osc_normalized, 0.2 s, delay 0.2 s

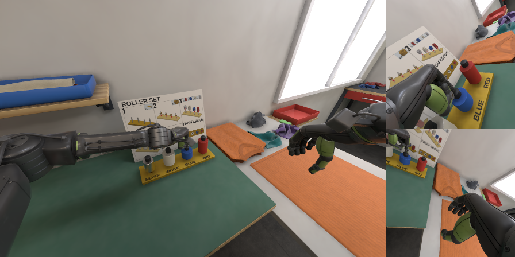R 378 -299 231, -1 0 -100, 100 9 -1, 49, tips 14 15 124, 21 79 125, 4 79 125, -13 80 122, -28 81 110. L 602 34 104, 30 -18 -94, -90 28 -34, 0, tips 21 -44 80, 17 -48 125, 6 -43 74, -10 -40 66, -22 -39 60. Base. Head 0 32. Camera 110 0 495, 85 0 -52, 0 -100 0

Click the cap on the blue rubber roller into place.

[0.000, 0.000, 0.000, 0.000, 0.000, 0.000, -0.03, 0.000, 0.000, 0.000, 0.000, 0.000, 0.000, 0.000, 0.000, 0.000, 0.000, 0.000, 0.000, 0.000, 0.000, 0.000, 0.002, 0.002, 0.034, 0.009, 0.003, 0.000, 1.00, 0.000, 0.000, 0.000, 0.000, 0.000, 0.000, 0.000, 0.000, 0.000, 0.000, 0.000, 0.000, 0.000, 0.000, 0.000, 0.000, 0.000, 0.000, 0.000, 0.000]
